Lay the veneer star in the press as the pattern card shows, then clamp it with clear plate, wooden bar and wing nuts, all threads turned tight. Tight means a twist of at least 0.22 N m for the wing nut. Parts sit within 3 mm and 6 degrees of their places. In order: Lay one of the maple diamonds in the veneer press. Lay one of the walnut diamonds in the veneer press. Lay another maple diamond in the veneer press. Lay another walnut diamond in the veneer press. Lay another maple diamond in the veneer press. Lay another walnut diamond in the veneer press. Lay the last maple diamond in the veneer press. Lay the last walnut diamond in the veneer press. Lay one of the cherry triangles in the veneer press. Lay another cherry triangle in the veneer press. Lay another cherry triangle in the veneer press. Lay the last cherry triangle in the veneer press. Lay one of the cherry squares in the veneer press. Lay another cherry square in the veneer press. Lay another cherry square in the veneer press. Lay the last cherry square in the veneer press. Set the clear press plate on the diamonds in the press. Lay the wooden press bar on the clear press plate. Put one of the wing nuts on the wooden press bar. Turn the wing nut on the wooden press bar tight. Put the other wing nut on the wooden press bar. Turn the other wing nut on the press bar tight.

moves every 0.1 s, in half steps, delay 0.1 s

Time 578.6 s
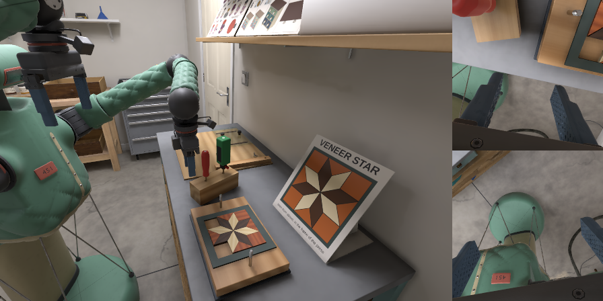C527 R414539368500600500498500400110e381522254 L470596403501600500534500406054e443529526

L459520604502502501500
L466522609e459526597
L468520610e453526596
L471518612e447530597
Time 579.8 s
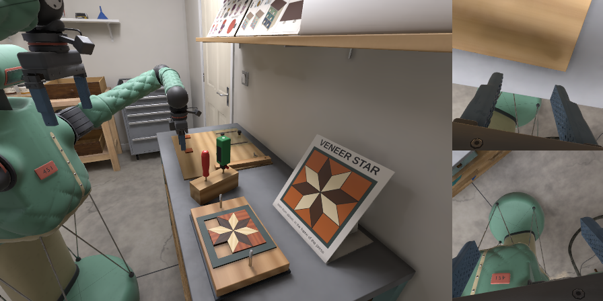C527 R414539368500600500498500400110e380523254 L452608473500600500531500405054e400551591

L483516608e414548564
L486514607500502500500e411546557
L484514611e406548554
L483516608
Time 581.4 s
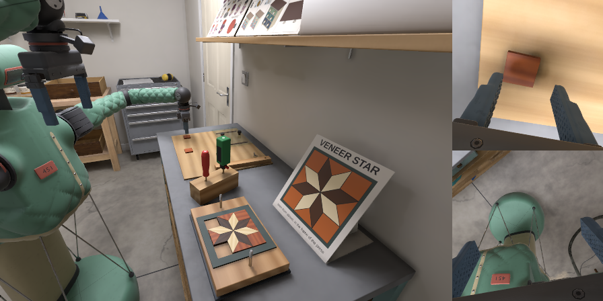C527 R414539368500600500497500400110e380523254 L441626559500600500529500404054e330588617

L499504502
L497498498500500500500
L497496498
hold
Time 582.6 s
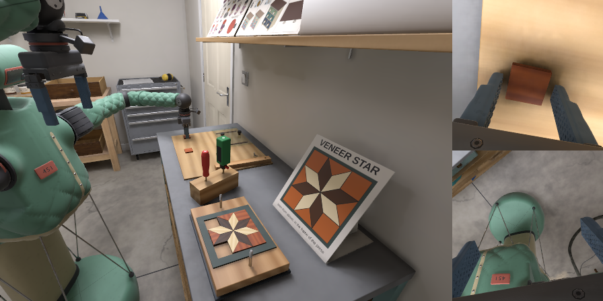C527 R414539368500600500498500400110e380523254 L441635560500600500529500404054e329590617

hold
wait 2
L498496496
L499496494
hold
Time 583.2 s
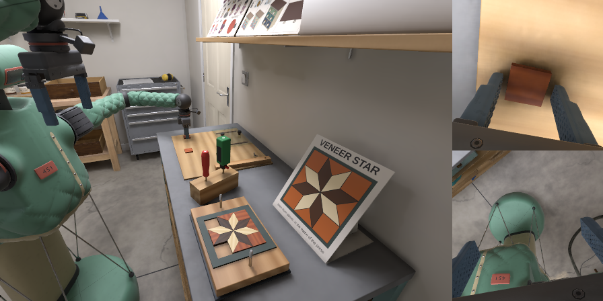C527 R415539368500600500498500400110e380523254 L441635560500600500529500404054e329590617

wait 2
L498496499500500500460
L498498499500500500460
L498498499500500500460
L498498499500500500460
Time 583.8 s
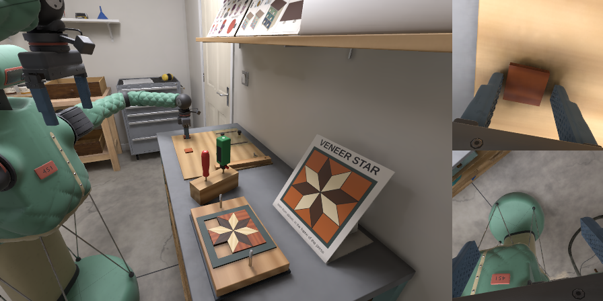C527 R415539368500600500498500400110e380523254 L441635560500600500529500404044e329590617

L498498499500500500490
L498498499500500500490
L497488498500500500490
L498472496
L499450483
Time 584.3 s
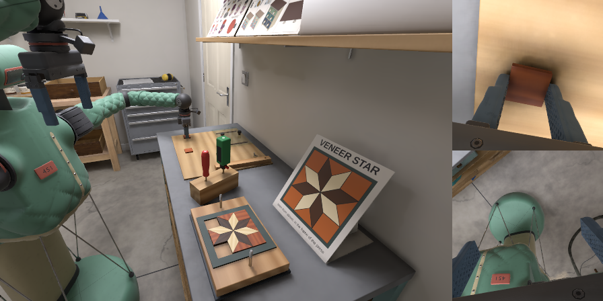C527 R415539368500600500498500400110e381523254 L441634560500600500529500404041e329590617

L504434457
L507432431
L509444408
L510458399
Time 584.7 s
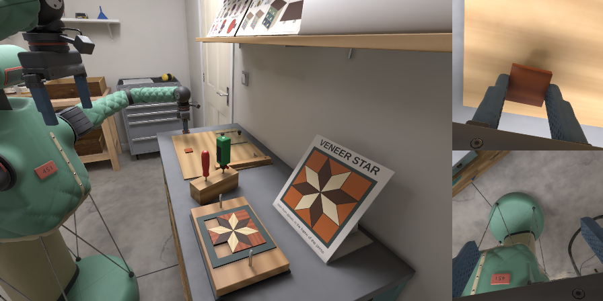C527 R414539368500600500497500400110e380523254 L442622549500600500529500404041e336586617

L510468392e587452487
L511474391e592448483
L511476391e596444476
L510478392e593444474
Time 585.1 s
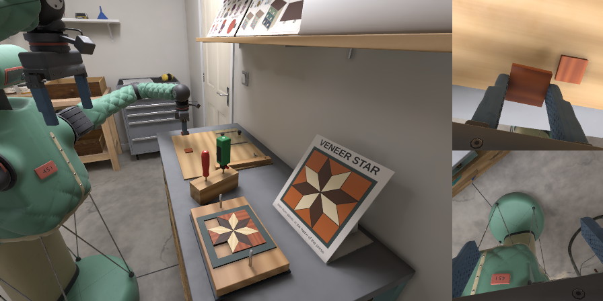C527 R415539368500600500498500400110e380523254 L445616527500600500529500404041e353576615

L510478388498498499500
L511478391
L512478389500498500500
L511478393e603446447
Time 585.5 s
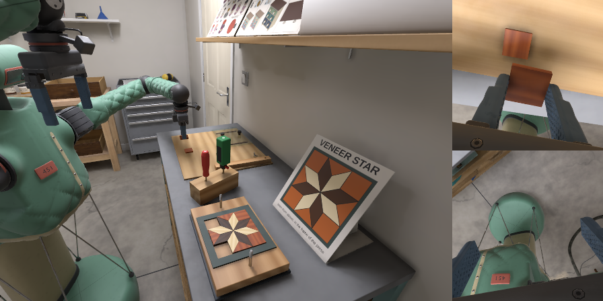C527 R415539368500600500498500400110e380523254 L447612504500600500530500405041e372565608

L512480392e599440442
L512478389498498499500
L512480392
L512480392
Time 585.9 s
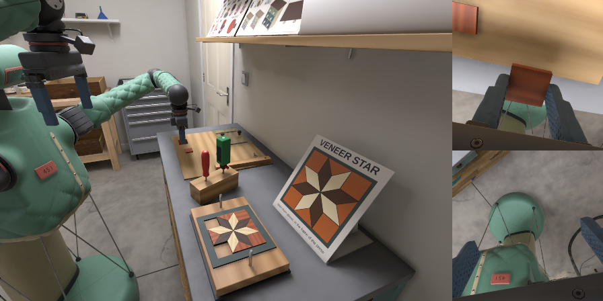C527 R415539368500600500498500400110e380523254 L450608481500600500531500405041e393553596

L514480393e591456421
L514480393e586454415
L514480393498498499500e582458410
L515482391e579464406
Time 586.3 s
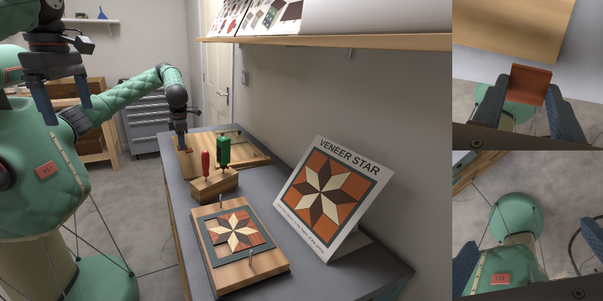C527 R415539368500600500498500400110e380523254 L454604459500600500531500405041e411543580

L519480393500498500500
L519482393
L520484394498498499500
L521486393e562480400
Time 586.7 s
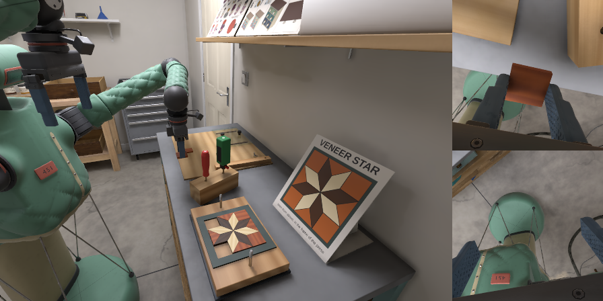C527 R415539368500600500498500400110e380523254 L459601433500600501533501406041e430534555

L522486395e556482398
L526490396e553488396
L531496396498498499500e551498395
L535502401e549504398
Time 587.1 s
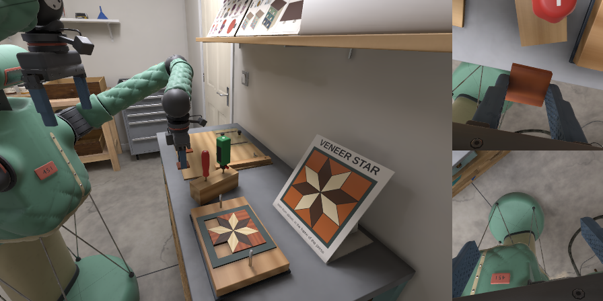C527 R414539367500600500498500400110e380523254 L464599413500600500533500406041e438531539

L541508403e547510397
L547516409e543518399
L553526413e541530403
L557536422e538536408
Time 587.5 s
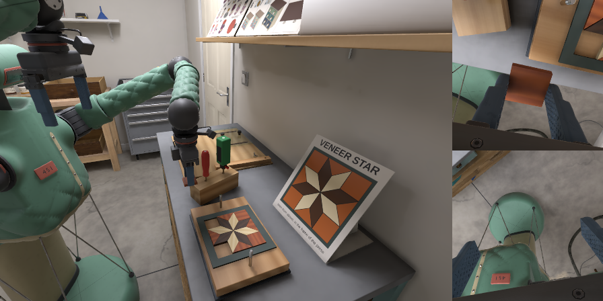C527 R415539367500600500498500400110e380522254 L473602392500600500534500406041e447531518

L563546428e536542411
L560558443e532548423
L551572457
L535570475
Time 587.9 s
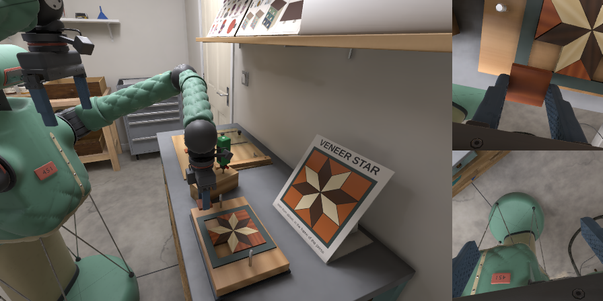C527 R415539367500600500498500400110e381522254 L486613378499600500534500406041e453538500

L518556490
L504530500
L498512503
hold
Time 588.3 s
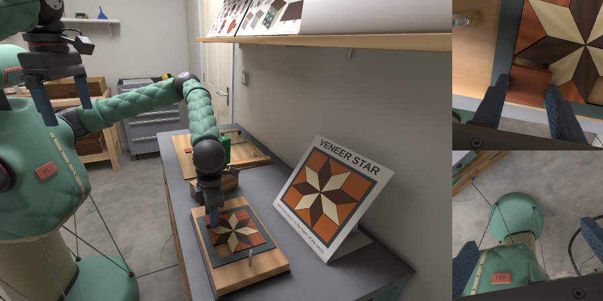C527 R415539368500600500498500400110e381522254 L489624375500600500534500406041e456545496

hold
hold
hold
hold
L498496506
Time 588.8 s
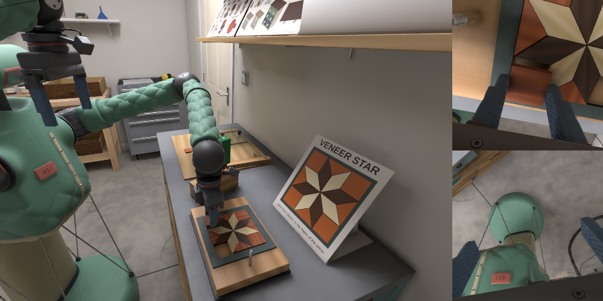C527 R415539367500600500497500400110e380522254 L489624375500600500534500406041e457546496

hold
hold
hold
L498504503
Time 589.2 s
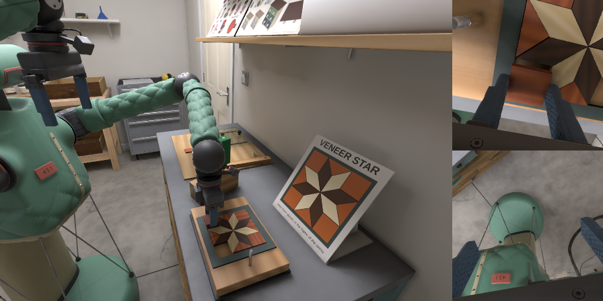C527 R414539368500600500498500400110e380522254 L489624376500600500534500406041e456546496

L498512503
L498512503
L498506503e503506488
L499502502e503506488
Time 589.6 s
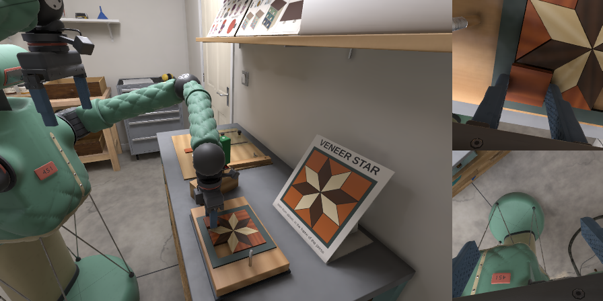C527 R415539368500600500498500400110e381522254 L489626376500600500534500406041e457547496

L500498500
L501498498
L503498499
L502500501
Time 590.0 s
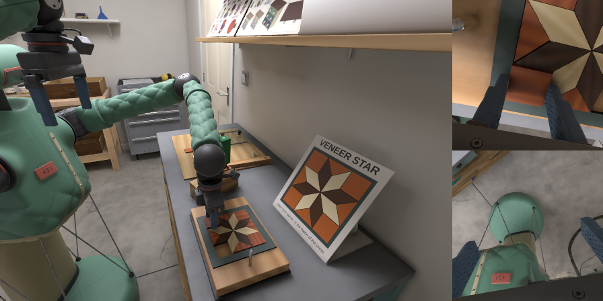C527 R414539368500600500498500400110e380522254 L490627376500600500534500406041e457546496

L499500502
hold
hold
L499498502
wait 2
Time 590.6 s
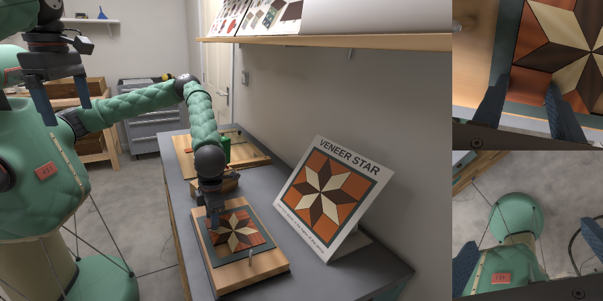C527 R415539368500600500498500400110e380522254 L490627375500600500534500406041e457547495

hold
L496496502500500500513
hold
hold
L499498502
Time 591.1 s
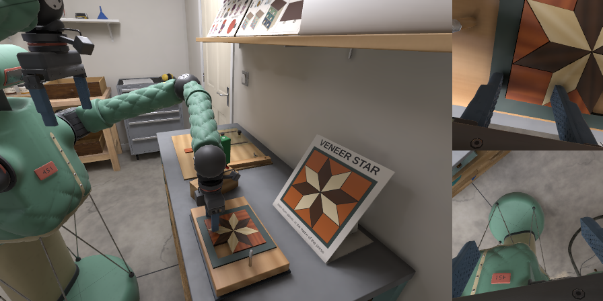C527 R415539368500600500498500400110e381522254 L490627375500600500534500406054e457547495

L499488502
L498470503
L483454515
L460444536
L437450557e482470555
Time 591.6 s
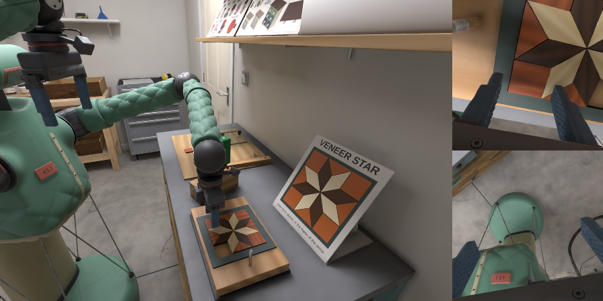C527 R415539367500600500498500400110e381522254 L489623376500600500534500406054e456545497

L421472571e480476565
L414492578e480488572
L413502580e480496575
L415504581e477498576
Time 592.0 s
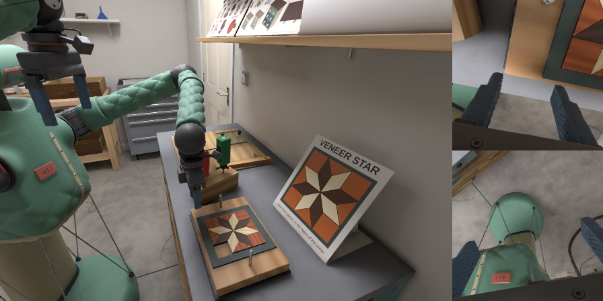C527 R414539368500600500498500400110e380522254 L472617392501600500534499406054e450537516

L418506583e475500576
L425506587
L430506595
L450506601
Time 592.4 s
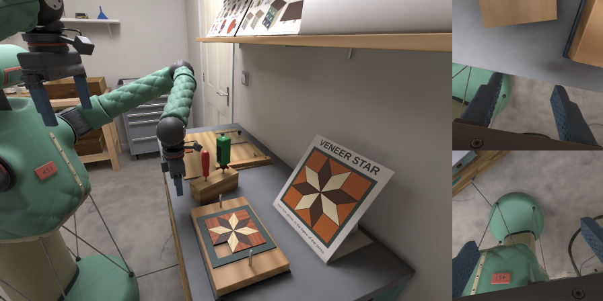C527 R415539367500600500498500400110e380522254 L458618407501600499534499406054e444536530

L474508611e455518600
L493506614e449520602
L498504618e441526603
L498502618e437532602
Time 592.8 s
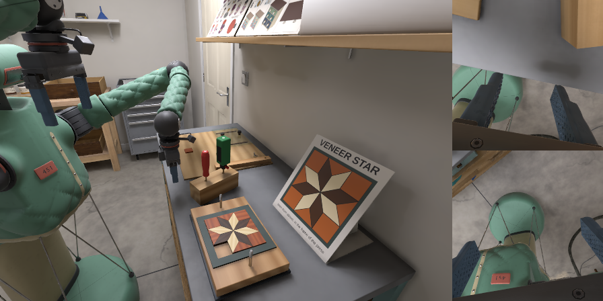C527 R415539368500600500498500400110e380522254 L451620429501600499534499406054e434539551

L498500615e433532597
L496500614e428532594
L497502617e422536592
L497502617e419538586
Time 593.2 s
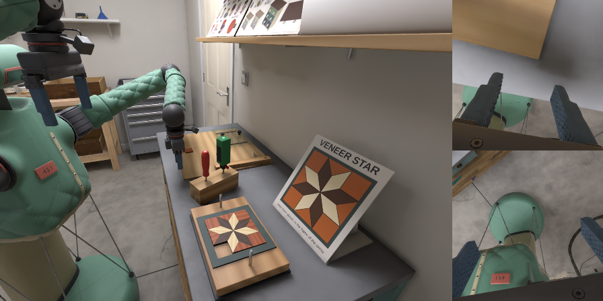C527 R414539368500600500498500400110e380523254 L451621456500600499534499406054e415546578

L498500618e414540583
L496500614e414542575
L496500614e411540569
L497500612
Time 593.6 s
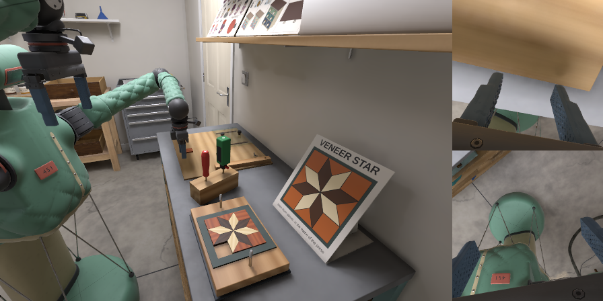C527 R414539368500600500498500400110e380523254 L451621477500600499534499406054e399553592

L497502612
L497510612
L497518608e418546543
L497526586e439536528
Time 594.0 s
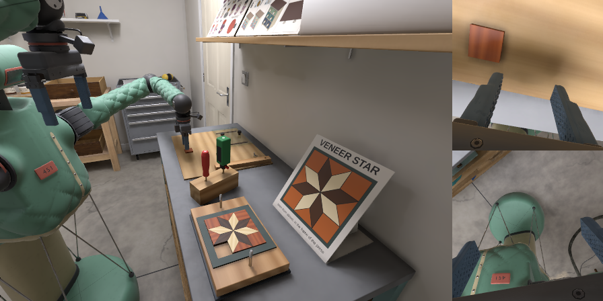C527 R414539368500600500498500400110e380523254 L451622501500600499534499406054e379563605

L497528553e467524514
L499522523
L500510504
L498500499
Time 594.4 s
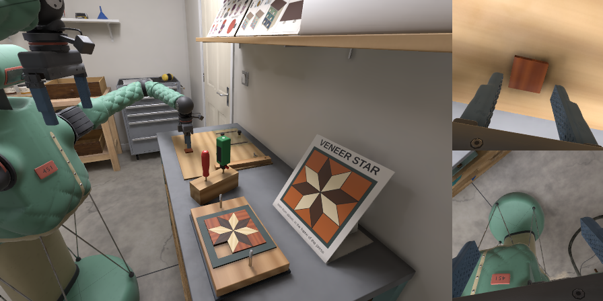C527 R414539368500600500497500400110e380523254 L450628514500600499534499406054e368569610

hold
hold
hold
hold
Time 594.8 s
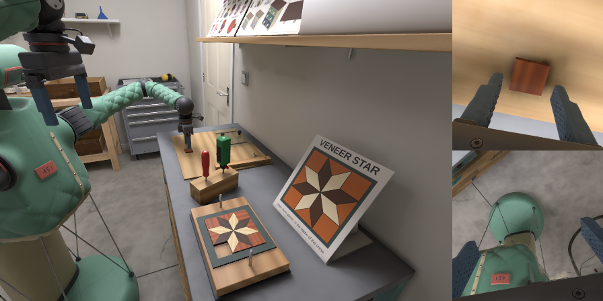C527 R415539368500600500498500400110e381523254 L450629514500600500534500406054e368570610

L499496494
L498496492
hold
hold
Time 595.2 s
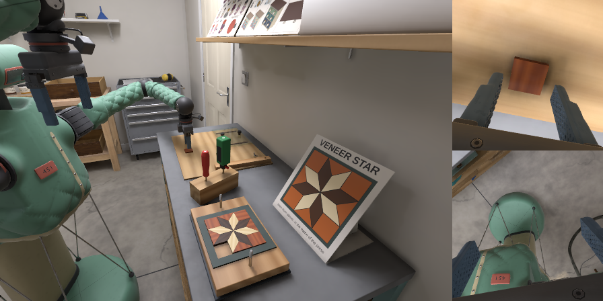C527 R415539368500600500498500400110e380523254 L450629514500600500534500406054e369569610

hold
L499502502
L499510502
L500520500
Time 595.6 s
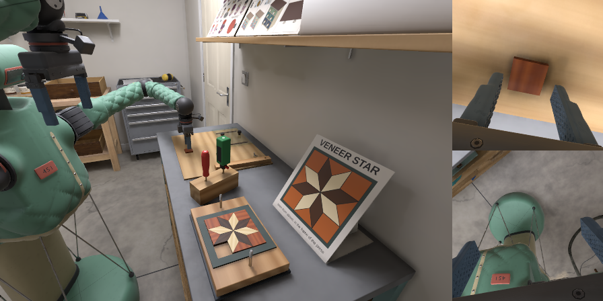C527 R414539368500600500498500400110e380523254 L451629514500600500534500406054e369570610

L498524499
L498520499
L497512498
hold
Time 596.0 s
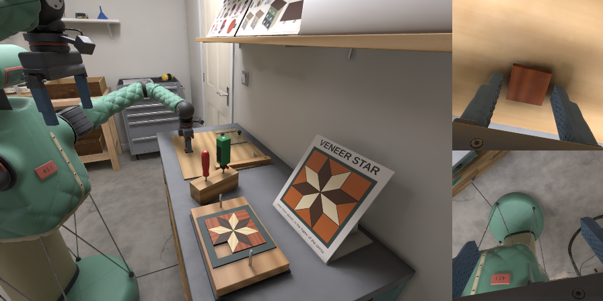C527 R415539368500600500498500400110e380523254 L451634514500600500534500406054e369571610

L498500499
hold
hold
L499496497500500500460
L498496496500500500460
